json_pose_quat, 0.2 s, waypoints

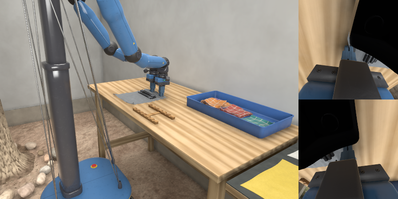R 539 -52 14, -5 0 -100, 100 -6 -5, 2. L 545 69 13, -5 1 -100, -100 1 5, 2. Base. Camera -331 -1233 478, 52 79 -32, 84 -54 1
{"right": {"position": [0.539, -0.052, 0.014], "rotation": [0.017, -0.729, -0.684, 0.018], "gripper": 0.002}, "left": {"position": [0.545, 0.069, 0.013], "rotation": [0.016, 0.703, -0.710, -0.021], "gripper": 0.002}, "base": [0.000, 0.000, 0.000]}

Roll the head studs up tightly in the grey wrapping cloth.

{"right": {"position": [0.538, -0.052, 0.013], "rotation": [0.017, -0.729, -0.684, 0.019], "gripper": 0.005}, "left": {"position": [0.545, 0.069, 0.012], "rotation": [0.016, 0.703, -0.710, -0.022], "gripper": 0.005}}
